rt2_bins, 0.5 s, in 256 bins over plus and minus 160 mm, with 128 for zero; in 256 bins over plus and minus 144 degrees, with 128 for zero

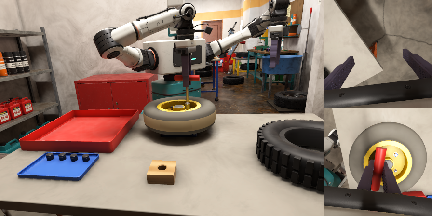R 352 -204 1042, 0 0 -100, 54 -84 0, 21. L 470 249 1078, 0 0 -100, -34 94 0, 128. Base. Camera 973 -776 1197, -78 55 -29, 59 80 -6

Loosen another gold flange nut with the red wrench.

0 128 128 133 128 128 108 255 128 128 128 128 128 128 0 128 128 128
